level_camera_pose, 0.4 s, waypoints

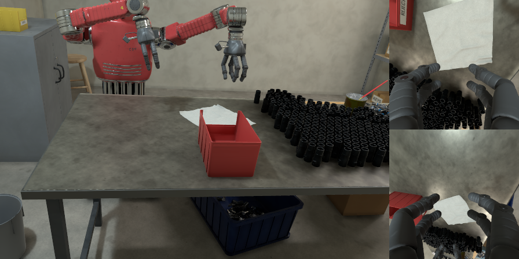R -142 337 1240, 29 93 -22, -12 26 96, 51, tips 18 -33 146, 18 33 146, -18 33 146, -18 -33 146. L 191 358 1243, 7 99 -14, -41 16 90, 51, tips 19 33 146, 18 -33 146, -18 -33 146, -18 33 146. Camera 1298, 4 44 90, 100 -8 0
R464584560529593478488526596051t500500500i500500500m500500500r500500500 L548590561507599486459516590051t500500500i500500500m500500500r500500500

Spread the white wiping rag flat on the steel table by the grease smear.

R464584560529593478488526596050t500499500 L540583564505599487463514592051
